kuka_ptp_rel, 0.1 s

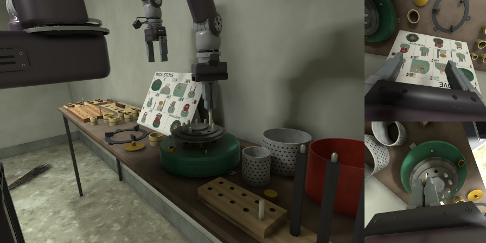R joints -9 21 59 71 -1 29 -56, 435 -128 200, -1 -1 -100, -91 42 0, 8. L joints 7 38 -3 102 1 43 -8, 487 241 337, 0 -1 -100, 0 100 -1, 94. Torso joints 880. Base. Camera -36 -625 352, 57 77 -28, 80 -60 -6

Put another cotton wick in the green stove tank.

R: PTP_REL {A1 -0.18, A2 -0.06, A3 -0.04, A4 0.04, A5 -0.01, A6 0.06, A7 0.19}
R: GRIP(0.0)
